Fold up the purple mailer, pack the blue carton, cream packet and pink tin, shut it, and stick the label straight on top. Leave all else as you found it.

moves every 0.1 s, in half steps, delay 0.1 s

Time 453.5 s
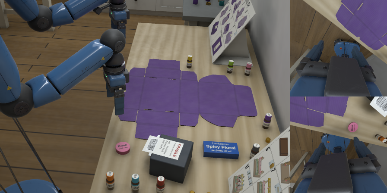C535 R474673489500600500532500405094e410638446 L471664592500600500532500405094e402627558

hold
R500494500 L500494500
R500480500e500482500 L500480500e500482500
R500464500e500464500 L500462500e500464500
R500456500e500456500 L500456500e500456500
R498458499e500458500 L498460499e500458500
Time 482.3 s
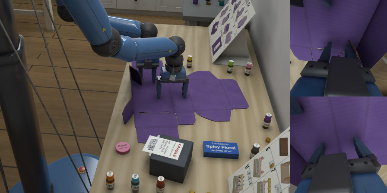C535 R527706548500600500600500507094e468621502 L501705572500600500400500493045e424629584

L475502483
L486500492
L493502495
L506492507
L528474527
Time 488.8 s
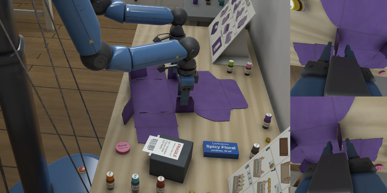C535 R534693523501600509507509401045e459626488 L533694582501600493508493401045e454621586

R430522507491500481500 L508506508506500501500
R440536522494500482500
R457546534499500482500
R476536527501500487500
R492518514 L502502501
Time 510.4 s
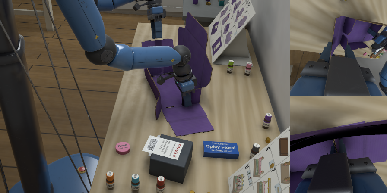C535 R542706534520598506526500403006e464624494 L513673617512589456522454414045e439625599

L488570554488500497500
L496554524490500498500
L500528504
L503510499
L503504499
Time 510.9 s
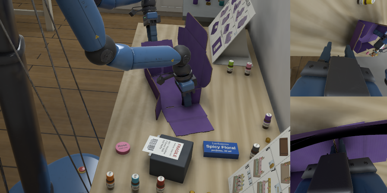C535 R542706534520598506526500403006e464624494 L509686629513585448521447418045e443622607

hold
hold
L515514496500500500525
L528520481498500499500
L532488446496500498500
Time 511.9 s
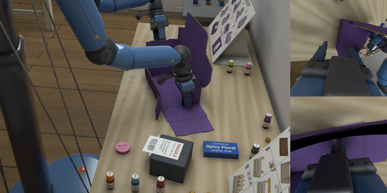C535 R542706534520598506526500403006e464624494 L518681605515582445521443420070e441625599

L519534430502500501500
L512536462512500503500
L507536483520496500500
L504536495522494494500
L502530501521494492500
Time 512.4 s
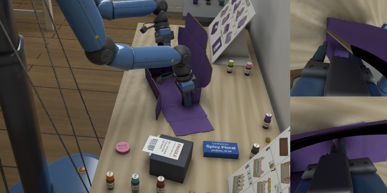C535 R542706534520598506526500403006e464624494 L523688589515585450522448418071e439626593

L500524504518494493500
L499522508517494492500
L498520510515494489500
L498518510518492488500
L499518513523492486500
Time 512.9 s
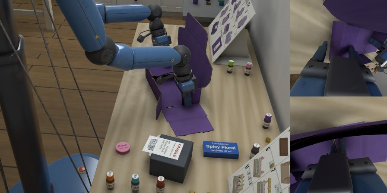C535 R542706534520598506526500403006e464624494 L522694590526590466523460411071e432628589

L499516513528494486500
L499512513530494485500
L498508514530494485500
L499506513529496488500
L499504508518498493500
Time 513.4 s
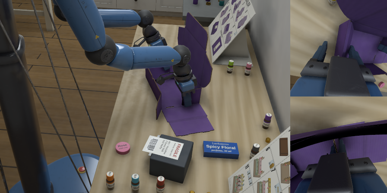C535 R542706534520598506526500403006e464624494 L522697593541591491525479405071e420629586

hold
hold
hold
L503514499518500499460
L504524495531500498460
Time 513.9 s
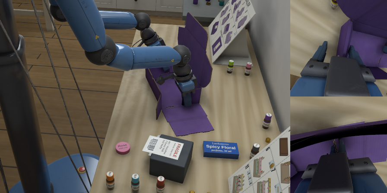C535 R542706534520598506526500403006e464624494 L521697594544590498525486404071e418629585

L505522493522500499460
L504518495507500499460
L503516497502500501460
L498518506501500503460
L494518513503498503472
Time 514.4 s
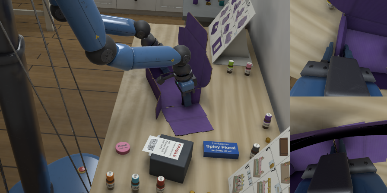C535 R542706535520598506526501403006e465624494 L523700590547588510525498403028e419629585

R501512498500502500500
L495520511
hold
hold
hold
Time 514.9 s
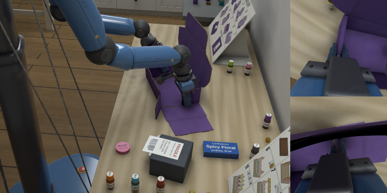C535 R542706535520598506526500403006e464624494 L523700591548587509525496403017e418629585

hold
L498520506507500505510
L497520503505500509503
L492528503501500522500
L495524502497500532500
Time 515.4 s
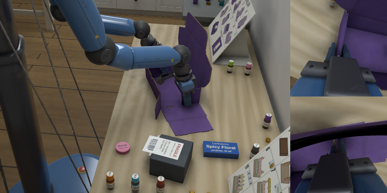C535 R542706535520598506526500403006e464624494 L521703591544589509525498403027e418629585

L496514505499500523500
L496510505500500511500
hold
hold
L498506506503500503490
L498506506501500503490
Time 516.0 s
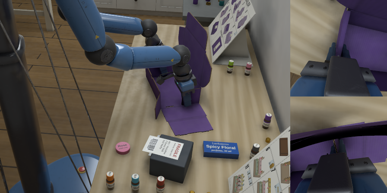C535 R542706535520598506526500403006e464624494 L521704591533594507525499403021e425628585

L498506506501500503479
hold
hold
hold
hold
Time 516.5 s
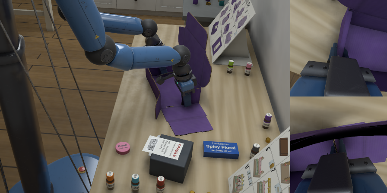C535 R542706535520598506526500403006e464624494 L521704592532594508525500403013e425628585

hold
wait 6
L504502500504498485506
L510500498506498470500
L508504497506498472500
L503512497503498484506
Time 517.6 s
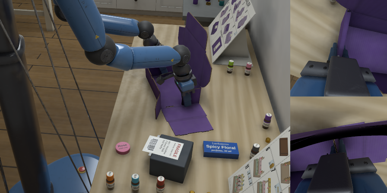C535 R542706535520598506526500403006e464624494 L522703592541591511525500403014e422629585

L503518497502500490500
L501524498
L501526498
L499528497
hold
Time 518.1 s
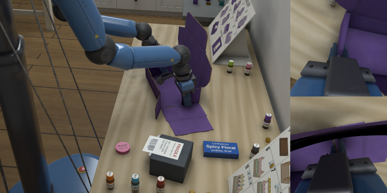C535 R542706535521598506526500403006e465624494 L522703592544589512525500403014e421629585

L499528497
hold
hold
L499522497500500496510
L499518497
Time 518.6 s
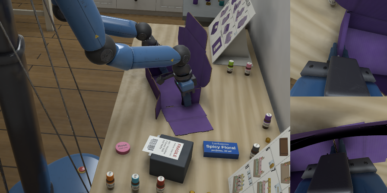C535 R542706535521598506526500403006e465624494 L522703592544589512525500403014e421629585

hold
L500520496
L499524497
L499526497502498496496
hold
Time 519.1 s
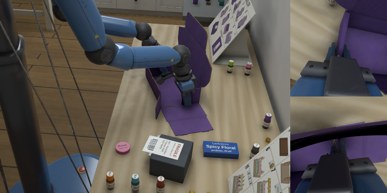C535 R542706535521598506526500403006e464624494 L522704592544589510524499403024e421629585

L500526500
L500526500
L500526500504498495497
hold
hold
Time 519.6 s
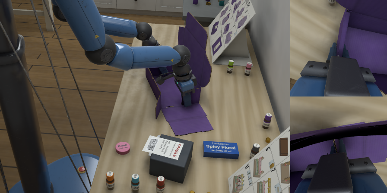C535 R542706535521598506526500403006e465624494 L522704591543590510524499403017e421629585

R501512498500502500539 L500524500503498493483
hold
hold
hold
hold
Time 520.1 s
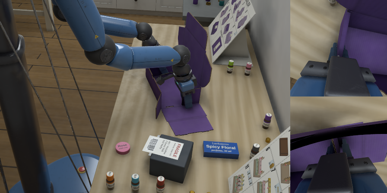C535 R542706534521598505525499403032e464624494 L522704592543590511524500403013e421629585

hold
hold
hold
R498488506499500506500 L501522498
R495446502497500516500 L502514501
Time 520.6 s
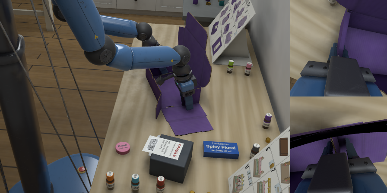C535 R542706534520598505525500403045e464624494 L522704592543590511524500403013e421629585

R496410498495502522500 L503512503501500494500
R493398495494502524500
R476412485496500520500
R449440467496500514500
R427470451496502509500
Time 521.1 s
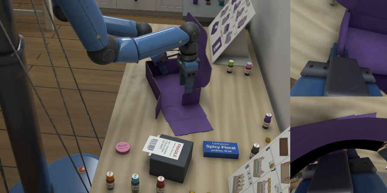C535 R537683531503600501525501403045e466623494 L522704592543590511524500403013e421629585

R417488445
R413498443
R413502443
R415504444
R417510445
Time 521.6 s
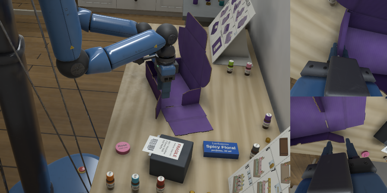C535 R514681516501600500524500403045e444629483 L522704592543590511524500403013e421629585

R436534457
R470570478
R506592496
R534594506
R562572513
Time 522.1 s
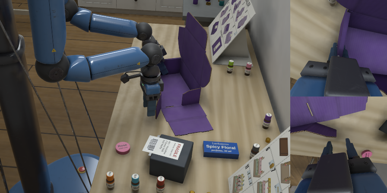C535 R504696508500600500524500403045e431628476 L522704592543590511524500403013e421629585

R585542515 L503510503
R589518516
R576506520
R559500534
R546498555
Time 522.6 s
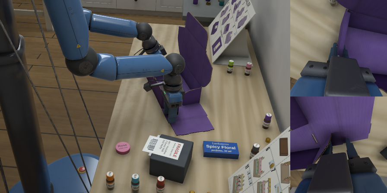C535 R524705513500600500524500403045e451628484 L522704592543590511525500403013e421629585

R532498568
R514500565
R494500559
R479500554
R466502544
